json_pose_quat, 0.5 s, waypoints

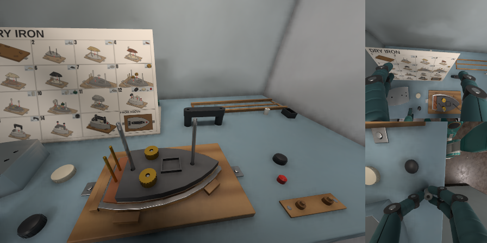R 271 247 23, -1 0 -100, -100 0 1, 5, tips 0 -11 145, 12 11 147, -12 11 147. L 539 182 403, 50 -6 -86, -1 -100 6, 126, tips 0 75 145, 12 -74 147, -12 -74 147. Base. Head -8 32. Camera 196 -12 225, 84 -12 -53, -14 -99 0
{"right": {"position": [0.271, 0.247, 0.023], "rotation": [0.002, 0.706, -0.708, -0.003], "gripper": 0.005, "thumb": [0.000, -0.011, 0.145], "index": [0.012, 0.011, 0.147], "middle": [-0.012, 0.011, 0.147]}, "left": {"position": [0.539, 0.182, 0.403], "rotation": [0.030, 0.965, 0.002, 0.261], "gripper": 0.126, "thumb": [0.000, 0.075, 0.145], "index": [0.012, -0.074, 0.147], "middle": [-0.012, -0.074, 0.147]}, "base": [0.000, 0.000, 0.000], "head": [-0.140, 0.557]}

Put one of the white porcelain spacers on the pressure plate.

{"right": {"position": [0.292, 0.186, 0.094], "rotation": [0.002, 0.758, -0.652, -0.006], "gripper": 0.000, "thumb": [0.000, -0.003, 0.143], "index": [0.012, 0.005, 0.144], "middle": [-0.012, 0.005, 0.145]}, "head": [-0.141, 0.556]}
